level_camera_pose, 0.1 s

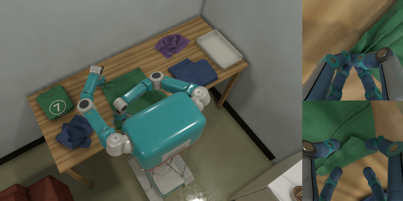R -212 1518 654, -12 99 -7, -85 -14 -51, 50, tips 0 -32 123, 31 0 123, 0 32 123, -31 0 123. L -376 1527 949, -6 99 12, 85 -2 52, 0, tips 0 5 115, 2 0 121, 0 -6 125, -10 0 124. Base. Camera 2351, 0 88 47, 100 0 0
R447879414488599493415486449050t500500500i500500500m500500500r500500500 L406882487494599512585498552000t500500500i500500500m500500500r500500500 B500500500

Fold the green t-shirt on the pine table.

R447880414488599494415487448050t500499499 Lt500486488i464500458m500544447r546500448
